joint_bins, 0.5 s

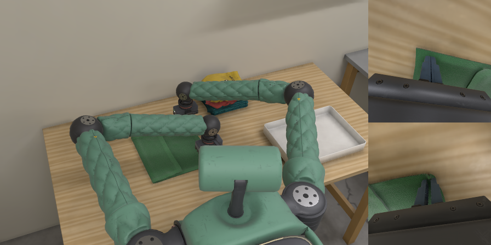R joints 93 35 -105 88 93 -76 -129, 870 -158 17, 0 0 -100, 4 -100 0, 8. L joints 95 12 -105 107 90 -75 97, 616 -170 25, -1 0 -100, -4 100 0, 0. Torso joints 585. Base. Camera -486 340 1389, 69 -25 -68, -35 -94 -1

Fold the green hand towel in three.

128 128 128 128 128 128 128 11 127 128 127 129 126 129 129 97 128 128 128 128
